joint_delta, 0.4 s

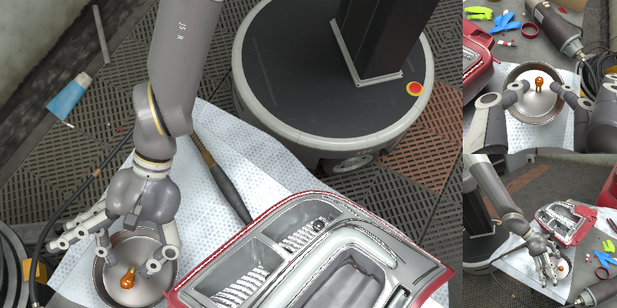R joints -42 59 -1 91 142 19 -81, 615 538 83, 42 56 -72, 86 -49 12, 38, tips 0 -32 176, 30 121 161, 0 30 178, -30 120 161. Torso joints 612. Camera 483 731 893, -9 -38 -92, -97 24 -1

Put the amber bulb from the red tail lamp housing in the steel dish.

R463388429681507685416511t500494500i500504496m500506500r500504497
